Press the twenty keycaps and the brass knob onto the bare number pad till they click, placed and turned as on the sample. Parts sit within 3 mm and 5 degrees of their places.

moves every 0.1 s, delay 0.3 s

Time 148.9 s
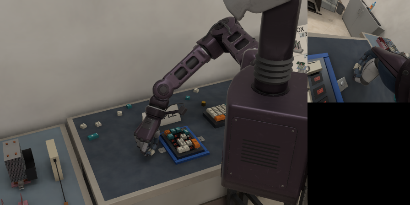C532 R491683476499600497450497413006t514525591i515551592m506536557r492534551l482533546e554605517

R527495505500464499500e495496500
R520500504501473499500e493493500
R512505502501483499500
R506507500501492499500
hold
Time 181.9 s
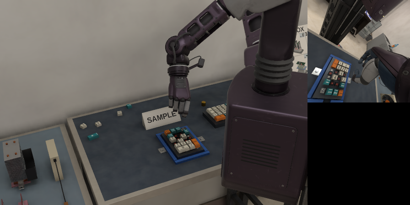C532 R514655487489599498506499400010t514523591i515555592m505537562r492533556l482533550e566571510

R477494523489535513500
R476496526487537513500
R475497527484538512500
R474500527482537510500e519539502
R473504526479536509500e511542503
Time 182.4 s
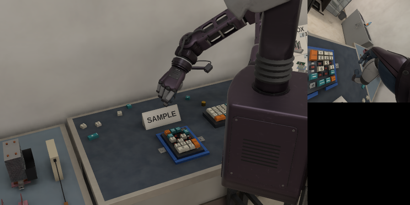C532 R503651497467594496455481413010t514523591i515555592m505537562r492533556l482533550e581579511

R470508524477535508500e504544504
R468512520476533505500e494542504
R464515513475530502500e487542505
R461518506474527499500e478539505
R457519498475523497500e469534505
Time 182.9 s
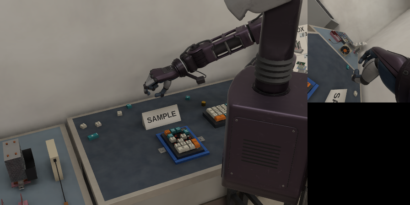C532 R490652511449586493420449468010t514523591i515555592m505537562r492533556l482533550e588598512

R455518491476520494500
R455518484478517490500
R457514479481514488500e454509504
R460512475485512486500e451503502
R464508474489510485500e452493501
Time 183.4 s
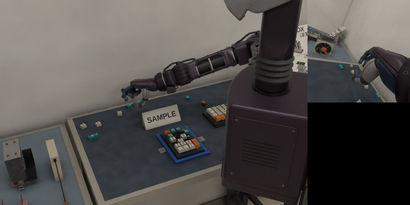C532 R470661512446581479417452528010t514523591i515555592m505537562r492533556l482533550e576616515

R470504475492509484500e453486499
R476499479496509483500e455480497
R482496484500509482500e459475495
R487493488503508483500e461470493
R491489494505509484500e465467492
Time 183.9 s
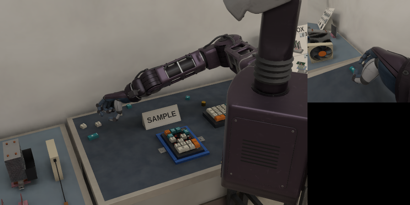C532 R451667500461586468417482554010t514523591i515555592m505537562r492533556l482533550e552616515

R495485499507509485500
R499483504509510486500e475466489
R502482507510510488500e479464488
R503479509510510490500e484464488
R505480509509509492500e488472489
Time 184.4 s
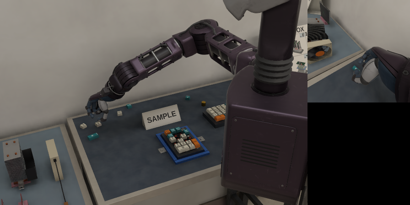C532 R446664496482596476425502566010t514523591i515555592m505537562r492533556l482533550e533602512

R505480510508508493500e491475490
R505483509507507494500e493479491
R504486507506506496500e495484493
R503490504504504497500e497489495
R502494501503502498500
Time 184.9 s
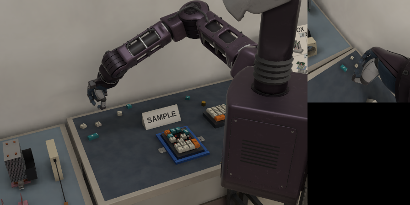C532 R448655502496600493437502578010t514523591i515555592m505537562r492533556l482533550e526586506

hold
R501499499
hold
hold
hold
